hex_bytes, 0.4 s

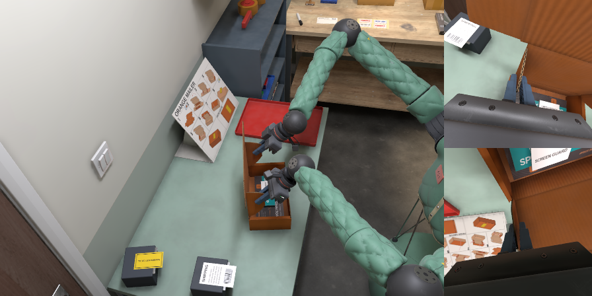R 27 1145 1068, -69 72 6, -9 0 -100, 9. L 20 1145 832, -69 72 -3, -4 0 100, 8. Base. Camera 1320, -7 72 69, 100 10 0

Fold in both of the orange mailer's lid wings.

800800800800800800EAA8017E97FE800800800EAC800800800
